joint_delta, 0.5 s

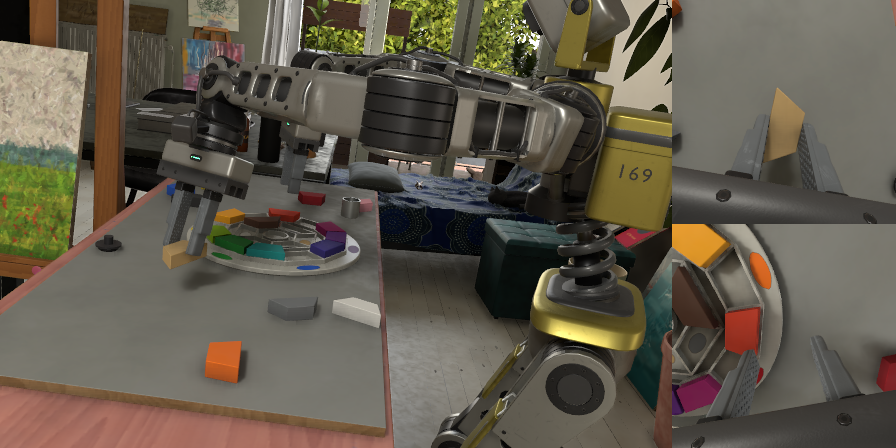R joints 96 3 -95 69 94 -84 -153, 496 47 984, 7 4 -100, 64 -77 1, 49. L joints 102 69 -104 96 76 -93 -71, 449 449 983, 5 32 -95, 99 -13 1, 28. Torso joints 419. Base. Camera 0 1116 1266, 33 -90 -29, -92 -38 12

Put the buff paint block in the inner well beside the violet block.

R508608489565516488520500 L498362504598586431856497 B500500500
